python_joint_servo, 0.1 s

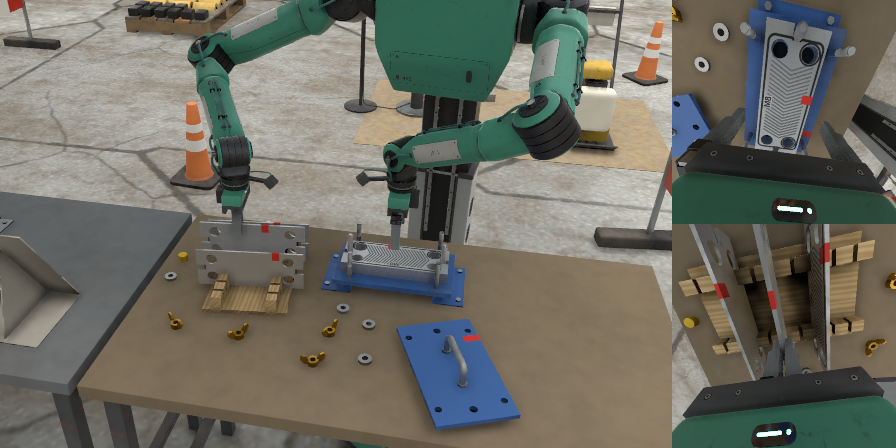R joints 16 65 -45 110 56 -74 -68, 433 -406 983, 1 0 -100, 96 27 1, 5. L joints 78 5 -125 113 62 -64 37, 323 -31 995, 0 0 -100, -99 -15 0, 110. Torso joints 910. Base. Camera 1679 280 1879, -80 -28 -53, -34 94 1
right.servo_j([0.287, 1.136, -0.793, 1.917, 0.986, -1.298, -1.182])
right.gripper.move(0.005)
left.servo_j([1.364, 0.084, -2.174, 1.973, 1.088, -1.114, 0.651])
left.gripper.move(0.110)
torso.move(0.910)
base.move(0.000, 0.000, 0.000)

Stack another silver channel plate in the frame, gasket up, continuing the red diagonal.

right.servo_j([0.327, 1.196, -0.750, 2.007, 1.074, -1.377, -1.144])
right.gripper.move(0.000)
